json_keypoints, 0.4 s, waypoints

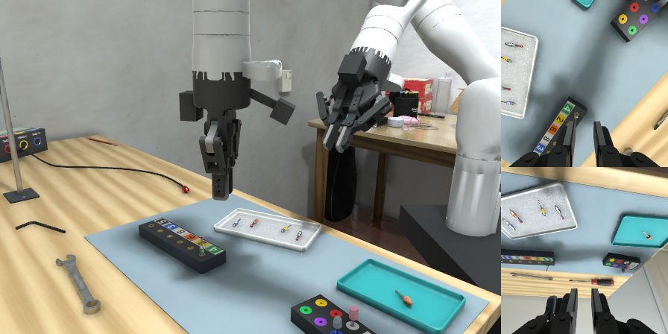R 412 -140 193, 42 49 -76, -77 64 0, 15. L 592 -38 154, 1 -1 -100, 19 98 0, 20. Camera 558 489 333, -1 -96 -29, -100 1 0
{"right": {"points": [361.8, -199.0, 285.1, 425.1, -150.9, 193.5, 398.3, -128.4, 193.4]}, "left": {"points": [591.1, -37.6, 273.6, 595.9, -18.6, 153.6, 588.2, -57.9, 153.7]}}

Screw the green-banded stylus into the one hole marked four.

{"right": {"points": [361.7, -198.5, 285.3, 425.0, -150.6, 193.6, 398.2, -128.1, 193.5]}, "left": {"points": [582.9, -31.0, 284.7, 586.9, -11.8, 164.7, 579.3, -51.0, 164.8]}}
